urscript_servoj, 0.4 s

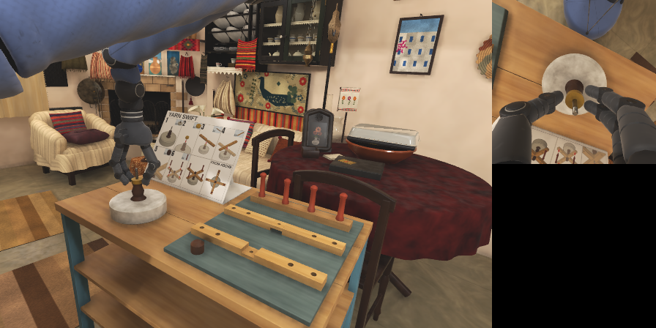R joints 112 2 -106 114 -67 14 79, 552 183 117, 1 1 -100, -54 84 1, 37, tips 0 -30 176, 15 29 178, -15 30 178. Torso joints 634. Base. Camera 188 -628 446, 69 66 -31, 70 -71 5
servoj([1.9611, 0.0431, -1.8500, 1.9920, -1.1670, 0.2362, 1.3720])
rq_move(193)
set_thumb([0.000, -0.030, 0.176])
set_index([0.015, 0.029, 0.178])
set_middle([-0.015, 0.030, 0.178])
set_torso([0.634])
set_base([0.000, 0.000, 0.0000])

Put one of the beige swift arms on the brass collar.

servoj([1.9636, 0.0447, -1.8474, 1.9918, -1.1689, 0.2399, 1.3709])
rq_move(187)
set_thumb([0.000, -0.034, 0.176])
set_index([0.015, 0.032, 0.178])
set_middle([-0.015, 0.033, 0.178])
set_base([0.000, 0.000, -0.0003])
